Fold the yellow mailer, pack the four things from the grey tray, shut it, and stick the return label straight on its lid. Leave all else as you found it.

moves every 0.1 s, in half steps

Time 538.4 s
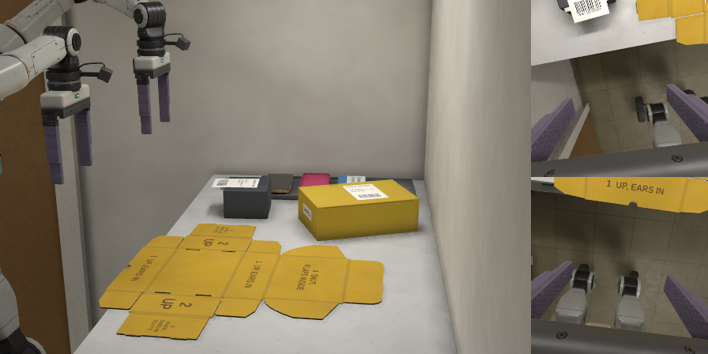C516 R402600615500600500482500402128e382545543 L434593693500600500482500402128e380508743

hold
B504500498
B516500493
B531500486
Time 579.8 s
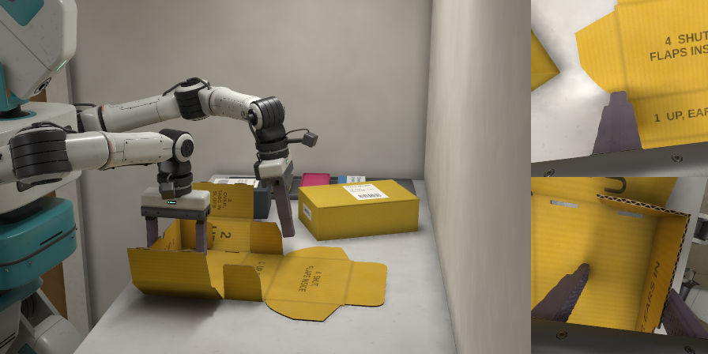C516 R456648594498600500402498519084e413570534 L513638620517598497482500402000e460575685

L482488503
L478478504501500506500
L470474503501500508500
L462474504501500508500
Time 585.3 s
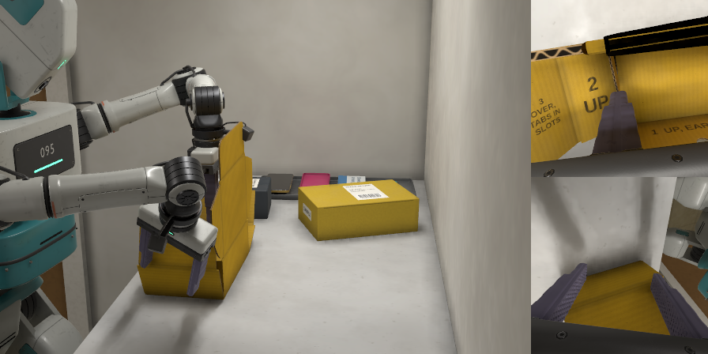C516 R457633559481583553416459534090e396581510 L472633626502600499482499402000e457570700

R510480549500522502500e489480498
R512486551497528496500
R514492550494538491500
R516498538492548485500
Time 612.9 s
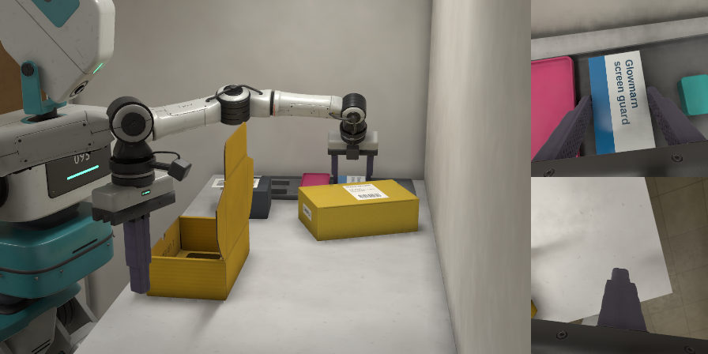C516 R453618511500600500443500418000e382565491 L560644736505587549599500489076e481582704

hold
L500494498500500500497
L492462491
L483428483500500500497
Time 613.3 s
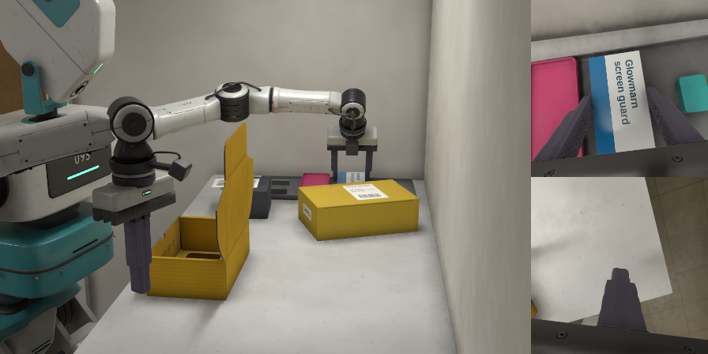C516 R453618511500600500443500418000e382565491 L559638735505587549599500489075e480580705

L467410469500500500497
L450414455500500500497
L430440446500500500497
L415468441500500500497
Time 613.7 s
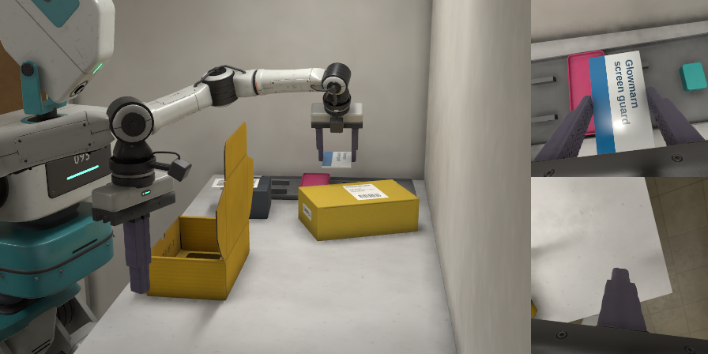C516 R453618511500600500443500418000e382565491 L546623725507587549599499488075e473573714

L407488438500500502497
L402494435500500502497
L400498433498500502497
L400498435498502502497e472494525
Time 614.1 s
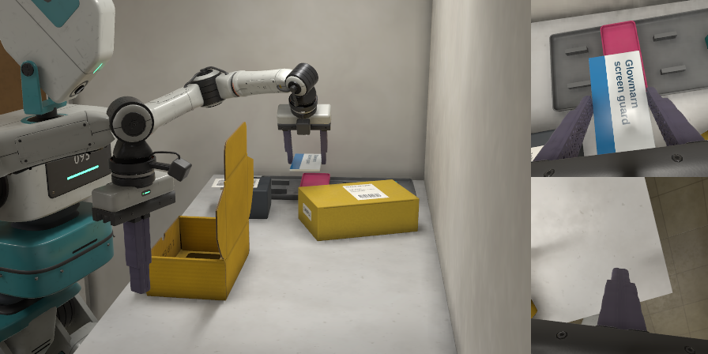C516 R453618511500600500443500418000e382565491 L528621713508586550599499487075e464575725

L400498435498502502497e470470515
L398500434498500502497e475460506
L398500434499500504497e480458499
L400498433499500504497e487460494
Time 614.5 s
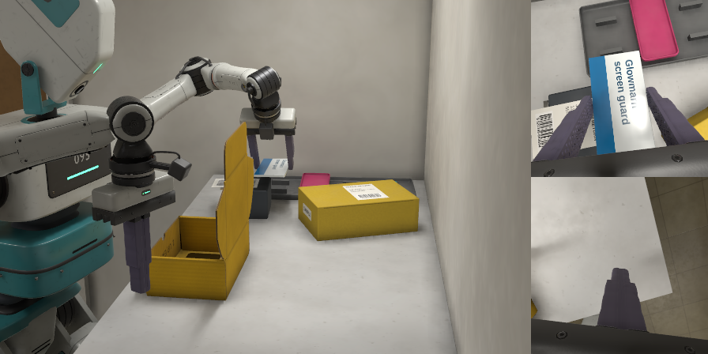C516 R453618511500600500443500418000e382565491 L503621697509587549599499485075e458568728

L400498433498500502497e492464489
L400500433500500502497
L409500424501500504497e521466464
L421500412499500504497e529454443
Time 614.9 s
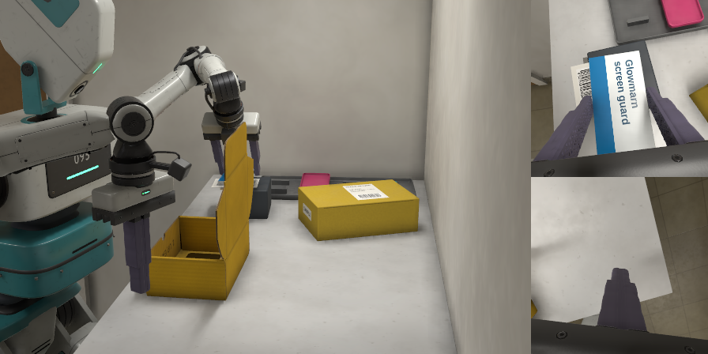C516 R453618511500600500443500418000e382565491 L485620684510586550599499484075e459560723

L443502398499500504497e533436418
L462502389498498502497e531424392
L472504381e529432380
L478506380e524450376
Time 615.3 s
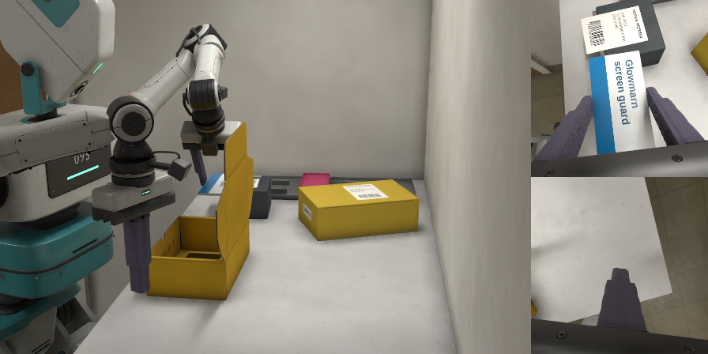C516 R453618511500600500443500418000e382565491 L475620658509586550599499484075e465545700

L480506378e521466377
L480504378e515478378
L480504378e509488381
L480506378e503496382
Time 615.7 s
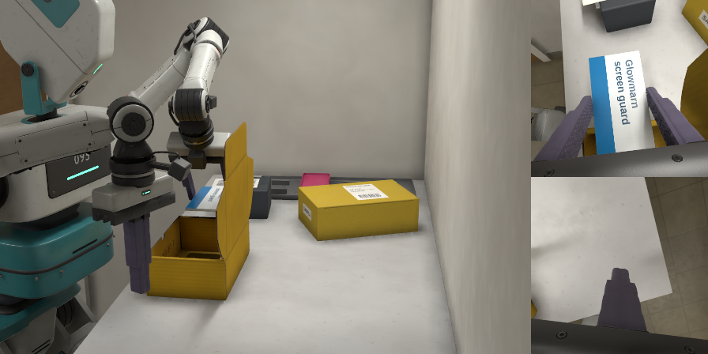C516 R453618511500600500443500418000e382565491 L471621633508586550599500484075e468539674

L480506378e497504383
L480506378e492512386
L482516379e488522388
L484528387e487532395
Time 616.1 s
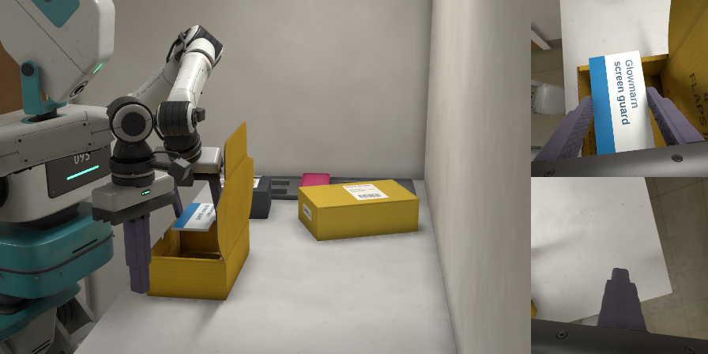C516 R453618511500600500443500418000e382565491 L466623608508586550599500484075e466542648

L490524427e491524433
L495510470
hold
L500502498
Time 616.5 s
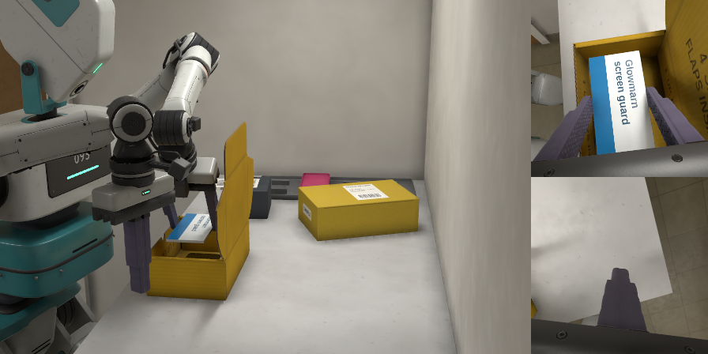C516 R453618511500600500443500418000e382565491 L465625601508587549599500484075e464545640

hold
hold
L500540498
L500578498
L498586498
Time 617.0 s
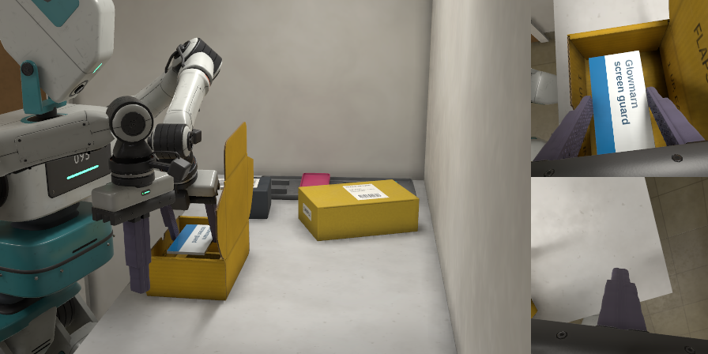C516 R453618511500600500443500418000e382565491 L465633601508586550599500484075e466548637

L500572498
L500552500498498500500
L500532500500498500510
L500514500500500500500
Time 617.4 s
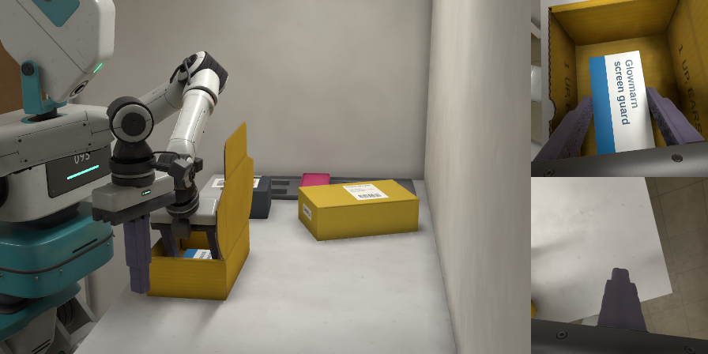C516 R453618511500600500443500418000e382565491 L465645601507586550599500485075e469554634

hold
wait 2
L500500500
hold
hold
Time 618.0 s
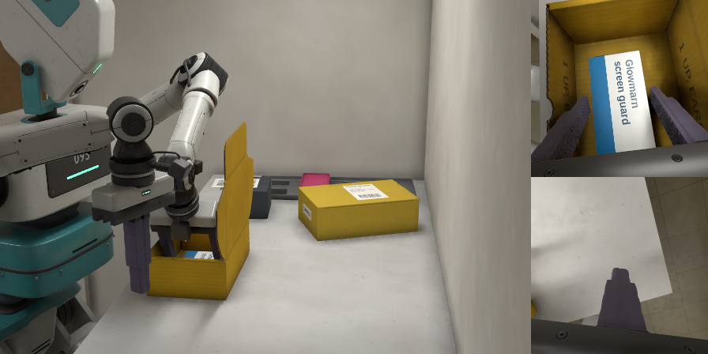C516 R453618511500600500443500418000e382565491 L465646601508586550599500485085e469554634

L499452492490500502500e492466528
L499404492478500504503e490440562
L501396516472500503500
L505416546472500505500
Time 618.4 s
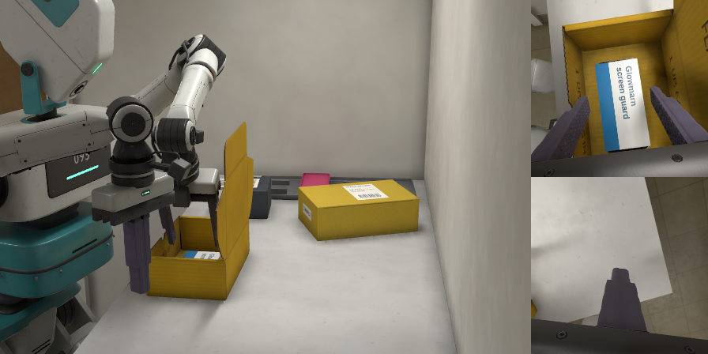C516 R452618511500600500443500418000e382565491 L465630601506592537599499485085e468545647

L511448577474500504500
L514478599476500504500
L516492609478500504500e499514668
L516494611479498506500e487532670
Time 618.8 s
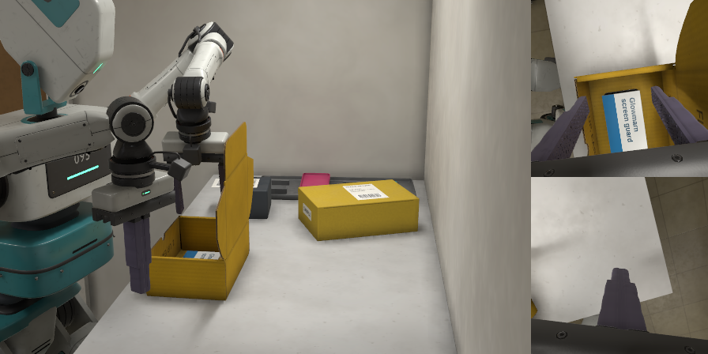C516 R453618511500600500443500418000e382565491 L468623618504598521599499484088e470543682

L516494611479498506500e475554670
L520496612480500503500e465574660
L532498608484500503500e460586638
L545498604490498502500e459588608
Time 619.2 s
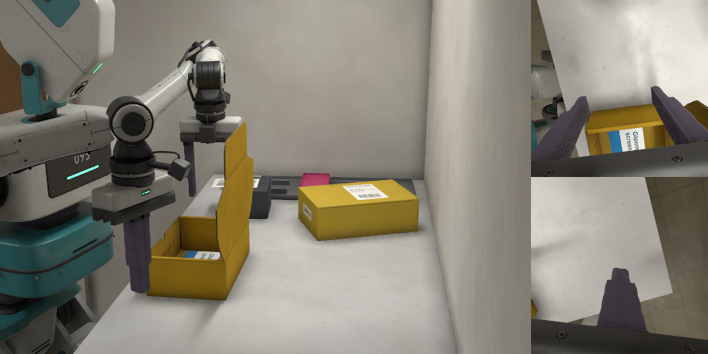C516 R453618511500600500443500418000e382565491 L474621644501600502599499485088e463558718

L562500597496496503500e468578574
L576500593e477560546
L582502590504496499500e483546531
L582504590504496499500e485536523
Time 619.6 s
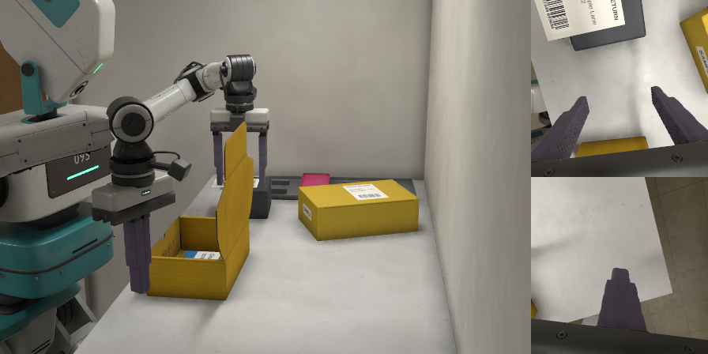C516 R453618511500600500443500418000e382565491 L489621664500600498599500487088e457573731

L576504595e487532518
L571504600504498499500e486530516
L565508603e488530514
L562508605e488524512
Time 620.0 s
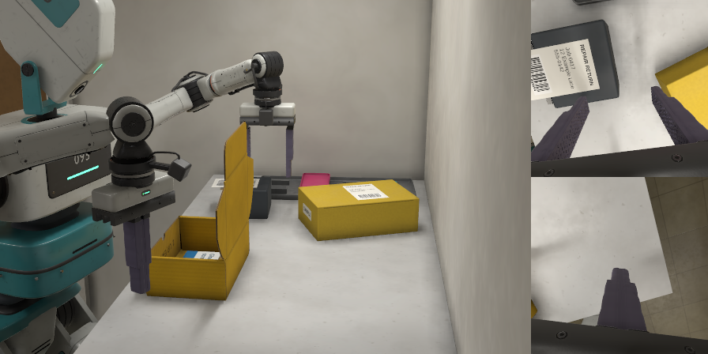C516 R453618511500600500443500418000e382565491 L504622685500600499599500488088e454581735

L560508608
L560508608
L560508608
L560508606
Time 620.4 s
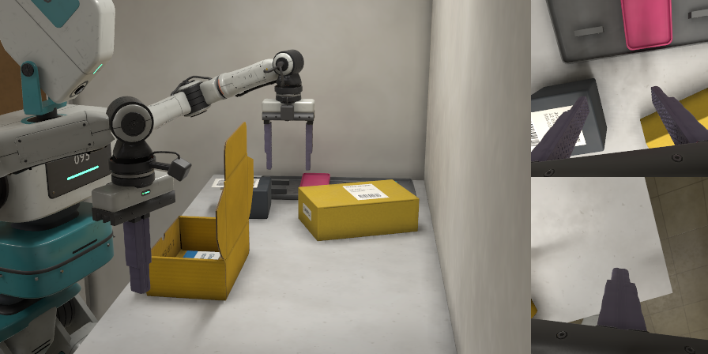C516 R453618511500600500443500418000e382565491 L517624707500600498599500489088e453583736

L558508606
L558508608e523470480
L560508606
L555504599
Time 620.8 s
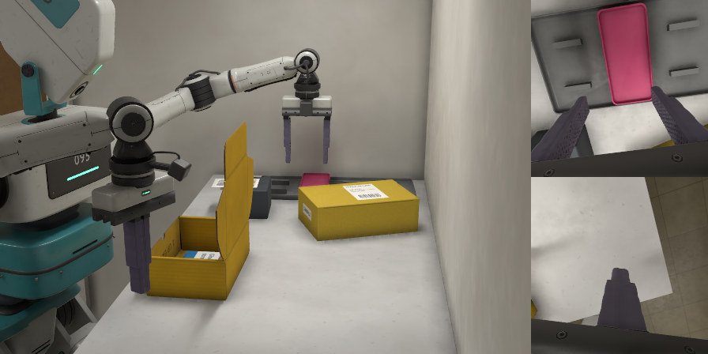C516 R453618511500600500443500418000e382566491 L530626729500600498599500489088e457578732

L535502563
L516500524
L505498505
hold
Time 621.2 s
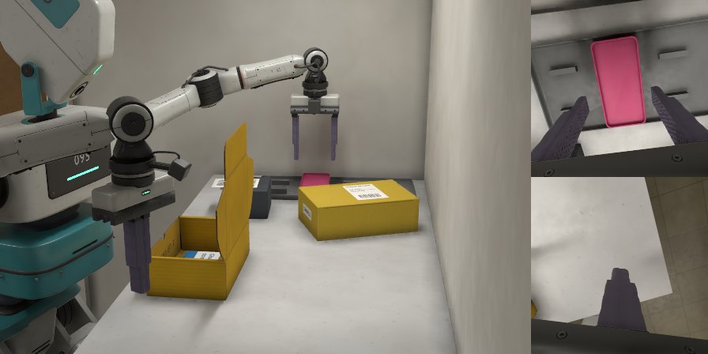C516 R453618511500600500443500418000e382566491 L534626737500600499599500489088e462576728

hold
hold
L502536500
L504570499
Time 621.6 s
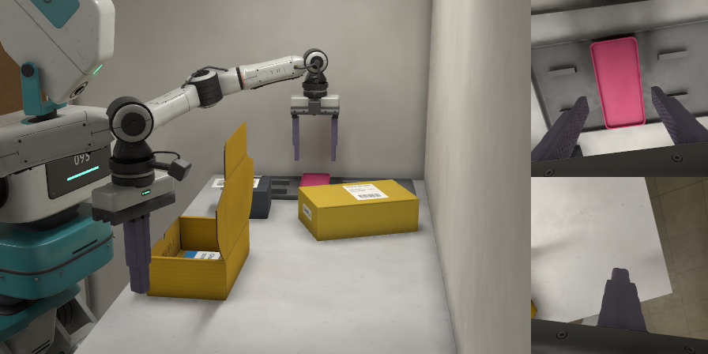C516 R453618511500600500443500418000e382566491 L534629737500600500599500489088e461577728

L502576500
L502558498500500500497
L500540498
L500528500
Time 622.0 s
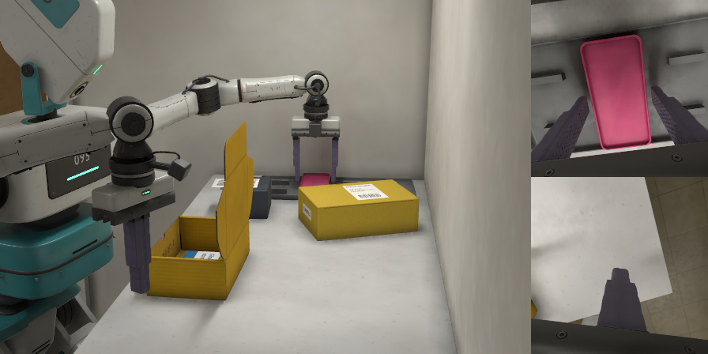C516 R453618511500600500443500418000e382566491 L535643737500600500599500489085e460582730

L500514500500500500497
hold
L500500500500498500497
hold
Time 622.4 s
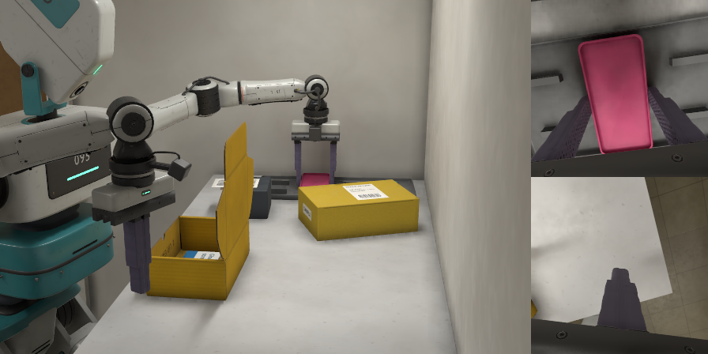C516 R453618511500600500443500418000e382566491 L535645737500600501599500489079e460582730

L500500500500500500497
hold
L500500500500500500497
hold
L500494500500500500497
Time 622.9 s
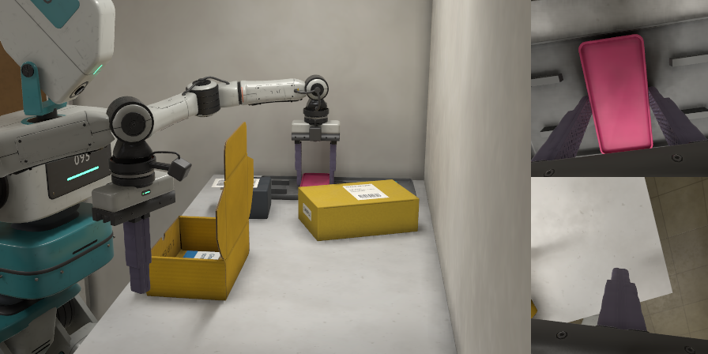C516 R453618511500600500443500418000e382566491 L535645737500600501599500489078e460582730

L500462500500500500497
L499428494500500500497
L485420472500500500497
L469432446500502500497
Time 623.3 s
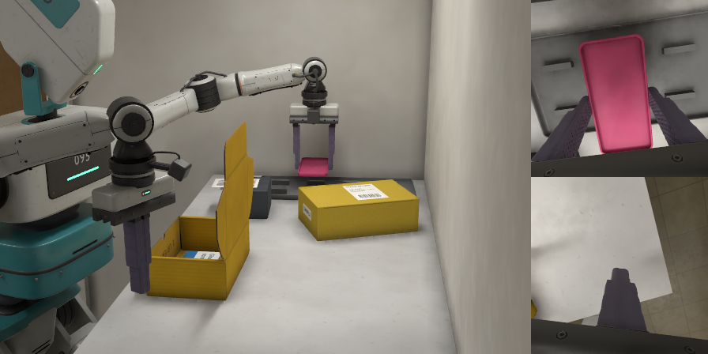C516 R453618511500600500443500418000e382566491 L534632734500600500599500489078e460579730

L455458422500502500497
L446480405500502500497
L443490398498500502497
L443490398498500502497
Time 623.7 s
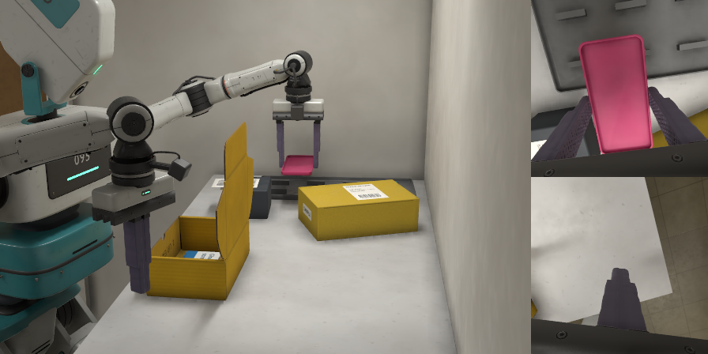C516 R453618511500600500443500418000e382566491 L522626716501600501599499488078e454583735

L443490396498502502497
L441492396498502502497
L441492396498502502497
L441492398498502502497
